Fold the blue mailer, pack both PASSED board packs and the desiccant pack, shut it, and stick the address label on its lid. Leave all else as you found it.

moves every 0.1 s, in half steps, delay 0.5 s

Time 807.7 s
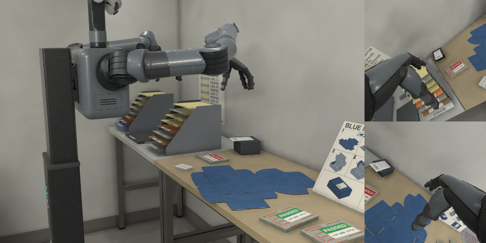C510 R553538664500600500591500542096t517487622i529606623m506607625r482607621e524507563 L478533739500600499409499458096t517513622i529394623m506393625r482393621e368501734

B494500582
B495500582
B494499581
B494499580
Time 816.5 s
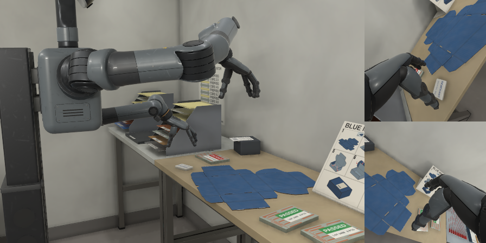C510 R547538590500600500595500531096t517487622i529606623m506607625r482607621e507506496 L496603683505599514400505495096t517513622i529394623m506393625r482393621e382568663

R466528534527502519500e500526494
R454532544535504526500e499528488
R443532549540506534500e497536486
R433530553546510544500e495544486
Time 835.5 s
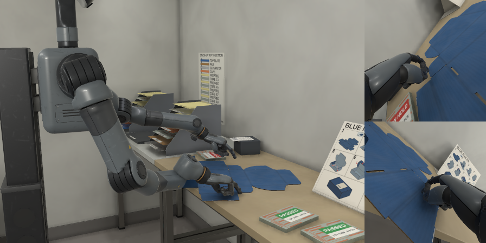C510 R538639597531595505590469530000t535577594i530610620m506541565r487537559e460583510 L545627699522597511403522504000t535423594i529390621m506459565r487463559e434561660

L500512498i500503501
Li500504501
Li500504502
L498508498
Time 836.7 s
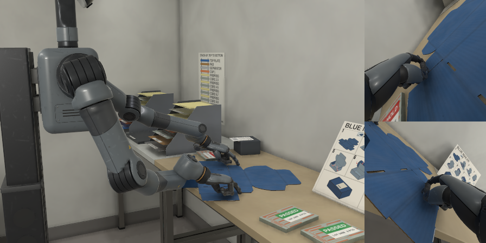C510 R538639597531595505590469530000t535577594i529609621m506541565r487537559e460583510 L548634700525596514403524504000t535423594i529391621m506459565r487463559e442559656

R496504510486522507500i500497501e522490539 L490528492500484500500
R493500518479538511500e518486575 L493522488502488500500
R491502520484528509500 L485516475502490500500
R491506512 L478512463500492502500i500501500
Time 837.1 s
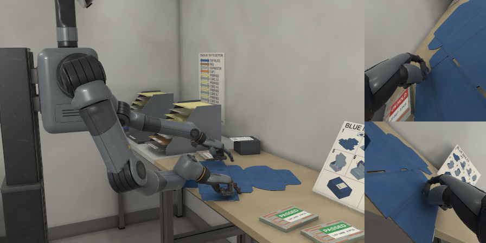C510 R538639597531595505590469530000t535577594i529610621m506541565r487537559e460583510 L540631703522596517403524490000t535423594i529391621m506459565r487463559e430566657

R494506492 L482508459500498502500
R497506474 L494506462500504502500
R500506454 L503506448500512502500i499506502
R503508438 L505506436500516502500
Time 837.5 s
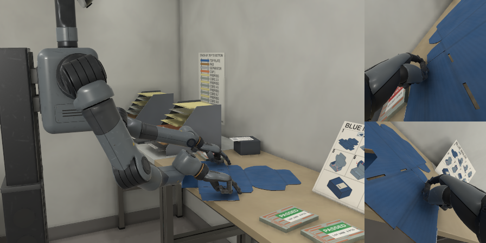C510 R537638599528596494595474518000t535577594i529610621m506541565r487537559e463582518 L537636702520596519405524479000t535423594i530389620m506459565r487463559e428571651

R502508424 L504508424500520502500i499506502
R502508414 L504508414500522504500
R504508414 L504508414500524504500i499505502
R506508418498496504500 L500508420498520504500i499506503e478506501
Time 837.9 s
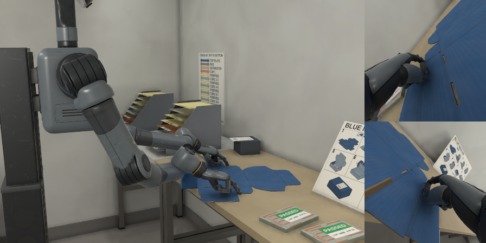C510 R536637597527596490596475514000t535577594i530611621m506541565r487537559e462582519 L534636696520596520406525475000t535423594i530386619m506459565r487463559e422577646

R514508429498492504500i500495501 L490510425
R521508439498486504500 L475510433500504504500
R529508449500480504500 L461510440500498504500
R532508462500474504500 L451510447500494504500
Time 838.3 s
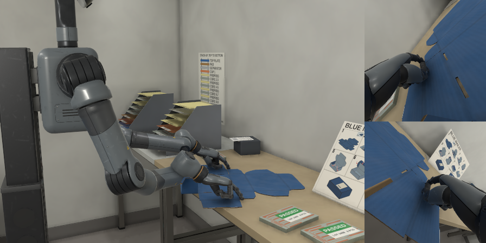C510 R537637582527596490596475515000t535577594i530611621m506541565r487537559e458584505 L534636682522596519404525485000t535423594i530388619m506459565r487463559e417579644

R535508476498472502500 L446510457500492504500
R533508490498474502500 L447510469500492504500
R524508499498478504500i500499501 L457510480500496504500
R518510503498484504500 L469510486500500504500
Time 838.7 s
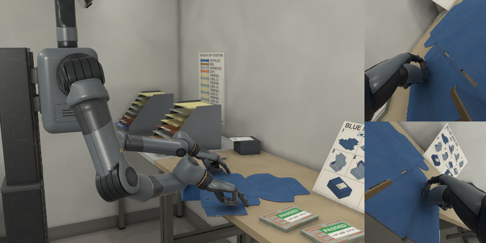C510 R539637567527596491595475520000t535577594i529609621m506541565r487537559e456582491 L532636668524596517404525491000t535423594i530389621m506459565r487463559e412582640

R510510504498490504500i500501500 L484508491
R504510506 L494508496
hold
Ri500501500 L502510496500502504500
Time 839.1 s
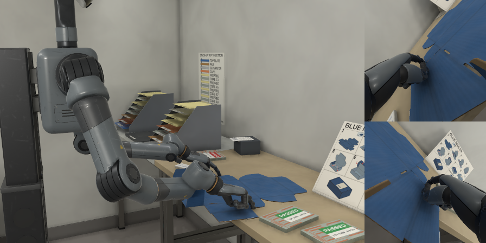C510 R546637561529596497589474536000t535577594i529607621m506541565r487537559e459578483 L521636660522596519405526483000t535423594i530390621m506459565r487463559e401587630

Ri500502500
hold
R500510504i500503499 L504502498i499505501
Ri500504499 L506478506
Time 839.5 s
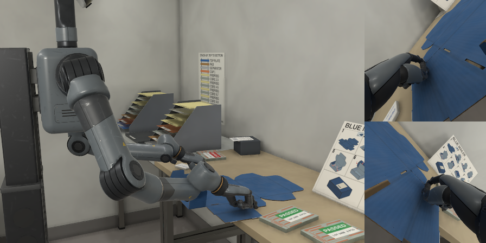C510 R549637560530596499587474543000t535577594i529607622m506541565r487537559e462576481 L516636659522596519405525481000t535423594i530390621m506459565r487463559e396587628

L509454524500500504500
Ri500502499 L509450561498494504500i500499500
Ri500502499 L504462588496488504500i500496499
L501476604494484504500
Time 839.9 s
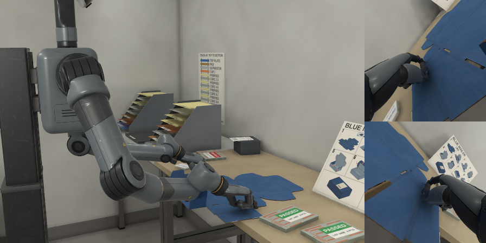C510 R549637561530596499587474543000t535577594i529607622m506541565r487537559e462576481 L516636659522596519405525481000t535423594i530390621m506459565r487463559e396587628

Ri500499500 L499488606494482504500
Ri500498501 L497490608494482504500
R500504502i500497501 L497488608494482502500i500499500
L499488608494482502500
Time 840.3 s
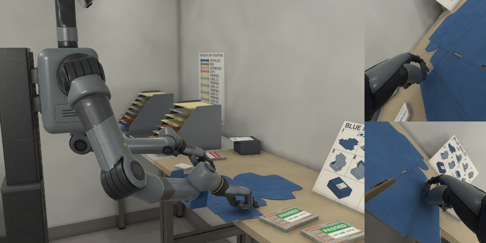C510 R549638561529596499587474543000t535577594i530612620m506541565r487537559e462576481 L517628665520596519405523479000t535423594i529394622m506459565r487463559e398586633

Ri500497501 L499490606496480504500
Ri500496502 L499492608496480504500
L497502600496482504500
L498526574496488502500
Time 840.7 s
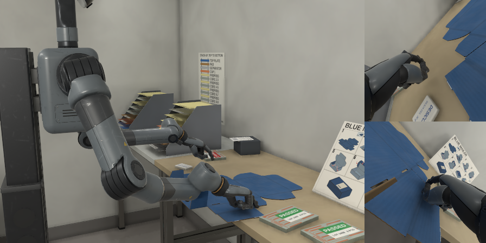C510 R549638561529596498587475543000t535577594i530613619m506541565r487537559e462576481 L517624688515598516408520466000t535423594i529391621m506459565r487463559e403583643

Ri500496502 L500548544498492500500
L501552518
L502540502
Ri500496501 L502520498
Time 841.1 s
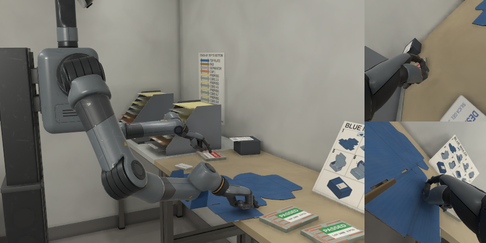C510 R549638561529596498587475543000t535577594i530612620m506541565r487537559e462576482 L516622712511599514414516452000t535423594i530390621m506459565r487463559e411577651

L500510498500500502500
hold
Ri499495501 Li500501500
L500510496
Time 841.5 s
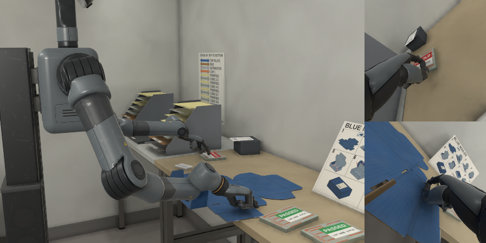C510 R549638561529596498586475543000t535577594i530611621m506541565r487537559e462576482 L516630723509599512417514446000t535423594i530390621m506459565r487463559e419573654

Ri499495502 L503508484498496504500i500502500
L507508470498492504500
Ri499494502 L512508457500490502500
L515508447500488502500
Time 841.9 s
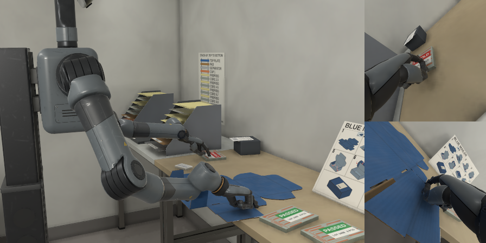C510 R549638561529596498586475543000t535577594i530612620m506541565r487537559e462576482 L516631723510599513417515446000t535423594i530389620m506459565r487463559e419573654

L515506445498486504500
Ri499494502 L515506449498486504500
Ri499493503 L512506455500488502500
L510504464500492502500i500504502
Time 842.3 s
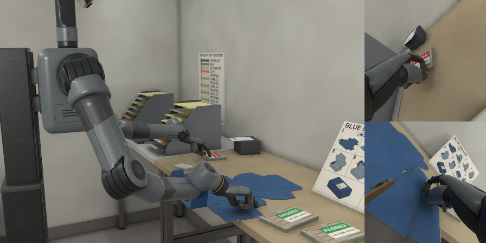C510 R549638561529596498587475543000t535577594i530611620m506541565r487537559e462576482 L517631721509599513419515443000t535423594i530388619m506459565r487463559e419575652

L505500480i500500501
hold
Li500499500
hold
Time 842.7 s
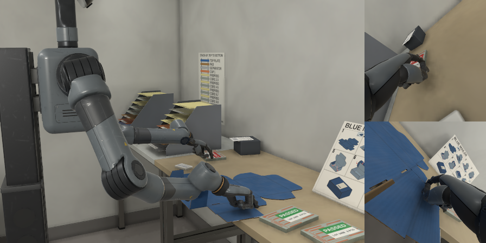C510 R549638561529596498587475543000t535577594i530611620m506541565r487537559e462576482 L519631711508599513424515436000t535423594i530388619m506459565r487463559e420578644

L502494498
L505474484
L506458466500504502500
L499464440502516504500
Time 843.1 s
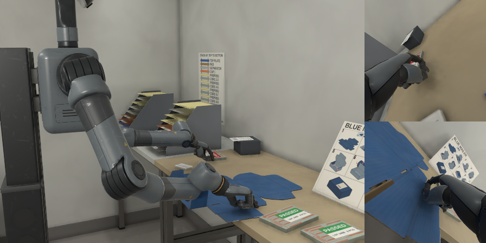C510 R549638561529596499586475543000t535577594i530610621m506541565r487537559e462576482 L521632705507599514427514433000t535423594i530390621m506459565r487463559e421580641

L490478419502528506500e456516490
L484492409502534510500
L482498409502536510500
L483502405502538510500
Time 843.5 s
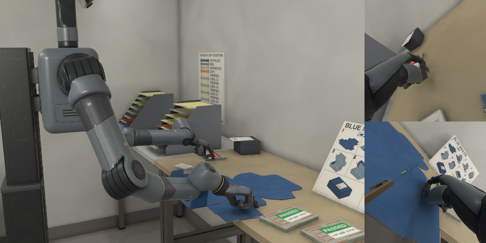C510 R549638561529596499586475543000t535577594i530610621m506541565r487537559e462576482 L521628703506599514427514433000t535423594i530390621m506459565r487463559e420580640

R500506498498500506500 L484506409502536508500
R512498493493498514500 L488520419500528508500
R523492489489494523500 L493534436500520506500
R528490491487498525500i500496501 L502542458500512504500
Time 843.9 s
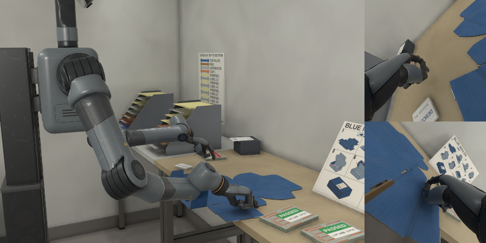C510 R549638561529596499586475543000t535577594i530610621m506541565r487537559e462576482 L519624685504599515414511450000t535423594i530390621m506459565r487463559e412583638

R524494495487502523500 L505540478
R512498499491502516500i500499500 L504524492
R504504498
hold
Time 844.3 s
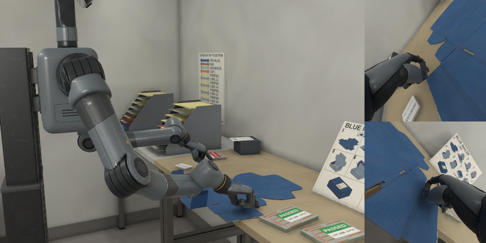C510 R550636561524597497587480545000t535577594i529608621m506541565r487537559e464575481 L515627667502599515404506472000t535423594i530390621m506459565r487463559e404585635

hold
R500508502i500500501 L506506500
R498508506 L510506498
R495508512i500501500 L510508493
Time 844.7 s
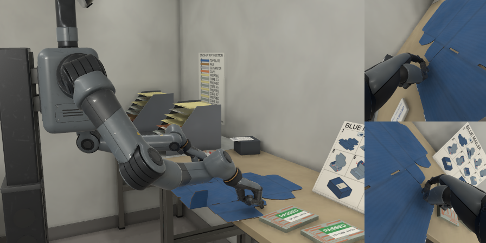C510 R554634560512599491589493546000t535577594i529607621m506541565r487537559e473570482 L516633663502599515403505475000t535423594i530390621m506459565r487463559e404586633

R495508516 L509506488
R495508516i500501500 L507506486i500501500
R495506514i500500499 L507504486
R496500510i500500499 L504500492500504502500
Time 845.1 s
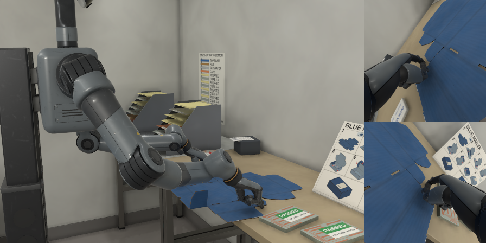C510 R554634560512599491589493546000t535577594i529607622m506541565r487537559e474570483 L516633662502599515403506475000t535423594i530390621m506459565r487463559e404586633

R496494508500496504500 L504494494498506502500i500502500
R496484508504492506500 L504484494492506500500
R495476512510490506500i500499500 L504476490486508497500
R495470516519490511500e511480479 L507472486478510495500
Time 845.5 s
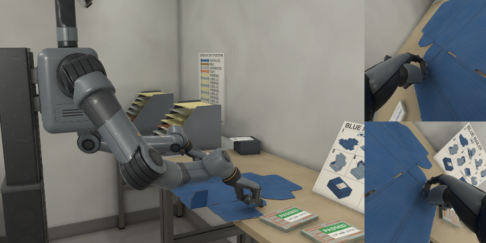C510 R553634563512599491589493545000t535577594i530610621m506541565r487537559e474571484 L517633660502599515403506475000t535423594i530389620m506459565r487463559e405586632

R491472522525488513500i500501500e511480479 L511472481474510495500
R491482524518490509500i500503500 L511482481482510497500i500496499
R489496521508492506500i500505499
R489504519504492504500i501506499 L507506482496508500500i501495499
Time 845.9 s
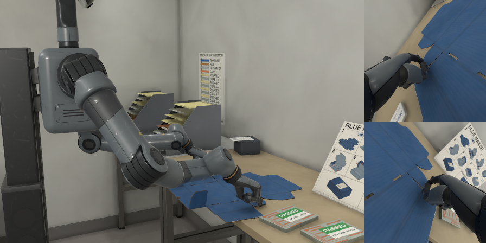C510 R553633563510599491589495546000t535577594i529608621m506541565r487537559e474570484 L518632660502599513403505476000t535423594i529393621m506459565r487463559e405586633

Ri501507498 L509508484i501494499
Ri501508497
R493504522504490504500i501508497 L511506483494508502500
R491498528513486511500i501509497 L513498475482512501500i501495498
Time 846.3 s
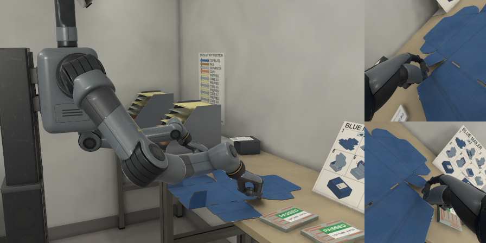C510 R553627564504600504588494548000t535577594i529604622m506541565r487537559e475567480 L518626659506600500403506478000t535423594i529395621m506459565r487463559e405585635

R488490537525482519500i501508497 L518492467470516499500
R484492545529480523500 L522494459464518498500i501495498
R486504545525480523500i500501500 L524504457464520500500i500498499
R490512542519482523500 L524510461470518503500i500501500
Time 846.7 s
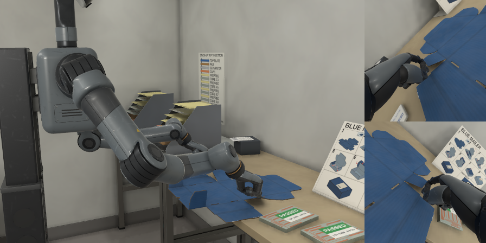C510 R553627564504600506588493547000t535577594i529607622m506541565r487537559e475567480 L518626659507600499403507478000t535423594i529392622m506459565r487463559e404585635

R492514540513484521500i499494504 L522516461476518507500i500503501
R492512538507486512500i499491505 L520520463486516507500i499506503
R492506536502488506500i499493503 L516522465494514508500i499511506
R490512532500488502500i499493502 L510528466500514510500i498514508
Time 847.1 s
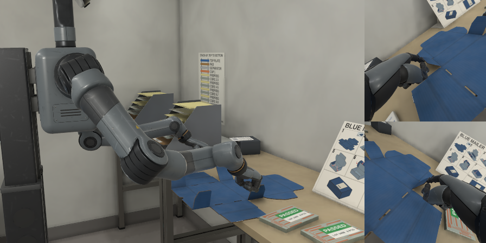C510 R551623569496597523585492552000t535577594i531622615m506541565r487537559e477565478 L520621654512598481402508482000t535423594i530384618m506459565r487463559e406584637

R495518530500488500500 L509536470502514510500i498517509
R499528524500490500500 L511544479502512510500i498518509
R499528520500490500500i500496501 L515530485500512506500i499512504
R497528512500490500500 L507526488500510504500i499510503
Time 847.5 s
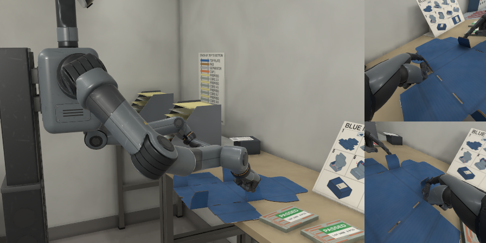C510 R548625579481593533580495560000t535577594i530616619m506541565r487537559e481563480 L525621646512592463401509492000t535423594i531374612m506459565r487463559e409583638

R498526508500490500500 L502524492500510502500
R498524506498492500500i500498500 L502524496500508500500
R502518502498494500500 L504520502500506500500i500504501
R502498492498498500500i500500501 L498496508504502502500i500503501
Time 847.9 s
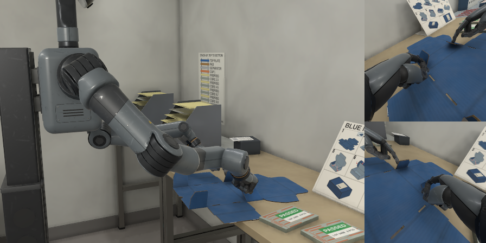C510 R547629584478592531575495566000t535577594i530610620m506541565r487537559e484563485 L527628640505593463400506501000t535423594i529390621m506459565r487463559e413583638

R505474484494504498500i500500501 L493472516506496502500
R509446472490504494500i500499501 L489446527512496501500i500501500
R510430460487500487500e506466454 L482430535518500499500i501495498
R510426454485494483500i500501500 L480424541522506497500i501492497
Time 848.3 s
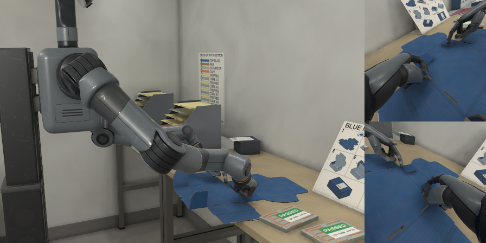C510 R547633586477593530570494571000t535577594i529608620m506541565r487537559e486562490 L528632639503593462400506508000t535423594i529397623m506459565r487463559e417581639

R514430457483490481500i500502499 L482430543524510497500i501492498
R516440461483490483500 L486440541524510499500
R514450469487492485500 L488450533520508499500
R507470480492494492500 L493470520512506499500
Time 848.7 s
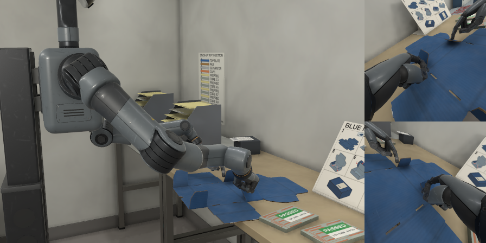C510 R549626581481595526570495571000t535577594i529608621m506541565r487537559e486560485 L526625643503595469400505507000t535423594i529399623m506459565r487463559e415581641

hold
hold
hold
hold
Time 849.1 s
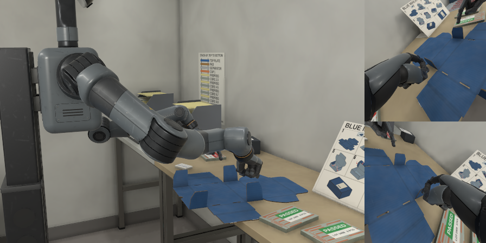C510 R552612572493599513565494576000t535577594i529610621m506541565r487537559e487552476 L522610653503599486401505514000t535423594i530390621m506459565r487463559e411579648

hold
Lt500501502
Lt499515515i500501501m500500501r500500501
Lt494544530i500503502m500499505r500499503
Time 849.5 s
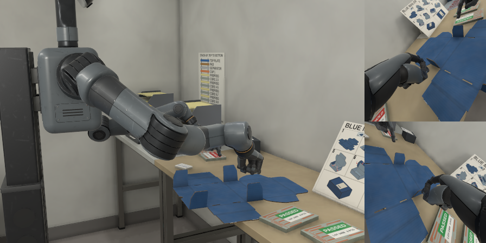C510 R552609570495599511564495577000t535577594i530610620m506541565r487537559e488549474 L522608655503599489401505516000t535423594i530390621m506459565r487463559e411578650

Lt487571528i499504503m500498507r500499504
Lt486567515m500499506r500498506
Lt487547501m500498505
Lt492527495m500498504r500498503
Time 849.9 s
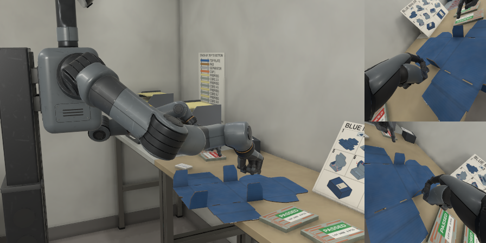C510 R552609570495599511564495577000t535577594i530610620m506541565r487537559e488549474 L522608654503599489401505516000t535424595i530390621m506459565r487463559e411578650

Lt496514496
Lm500499501
hold
Rt503502500i501505498m500498504r500500501
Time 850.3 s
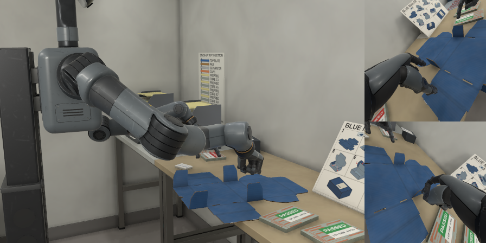C510 R552609570495599511564495577000t535577594i530610620m506541565r487537559e488549474 L522608654503599489401505516050t523493626i529395624m506458572r487461564e411578650

Rt514508497i502514493m500504532r501497513
Rt520515491i503526483m500543559r500517548
Rt518520484i503526480m500602540r495568558
Rt507519482m500607505r491602528
